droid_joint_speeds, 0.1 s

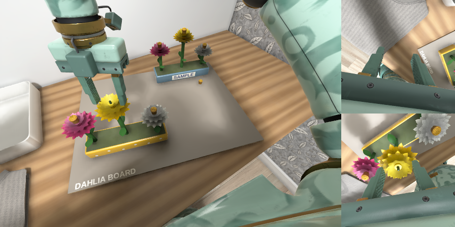R joints 124 13 -93 94 -95 106 -106, 445 10 991, -16 8 -98, -46 -89 0, 52. L joints 143 82 -94 133 -119 143 -143, 340 343 1031, 0 0 -100, 61 -79 0, 52. Torso joints 205. Base. Head -24 54. Camera 194 -30 1227, 54 -24 -81, -41 -91 0

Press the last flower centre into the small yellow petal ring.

[0.10, 0.01, 0.04, -0.03, 0.06, 0.10, -0.05, 0.47, 0.00, 0.00, 0.00, 0.00, 0.00, 0.00, 0.00, 0.53, 0.000, 0.000, 0.000, 0.00, 0.00, 0.00]
